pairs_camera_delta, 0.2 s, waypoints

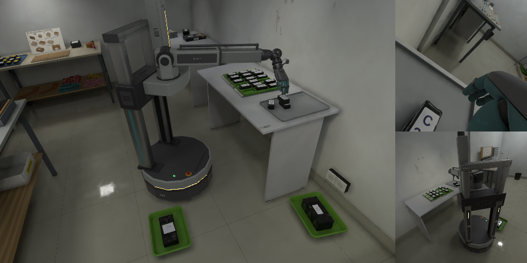R 568 -286 1615, 7 82 57, 22 54 -81, 93, tips 15 -11 121, 21 105 118, 3 106 122, -12 106 119, -29 103 98. Base. Camera 1587, -8 -82 -57

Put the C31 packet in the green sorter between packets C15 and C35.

position x=+28 y=+11 z=+22 rotation rx=+0.3 ry=-1.8 rz=-1.0 grip=-1 thumb thumb_x=+0 thumb_y=-1 thumb_z=+0 index index_x=+0 index_y=+1 index_z=+0 middle middle_x=+0 middle_y=+1 middle_z=+0 ring ring_x=+0 ring_y=+1 ring_z=+0 little little_x=+0 little_y=+1 little_z=+0 | base forward=+0 left=+0 turn_left=+0.0
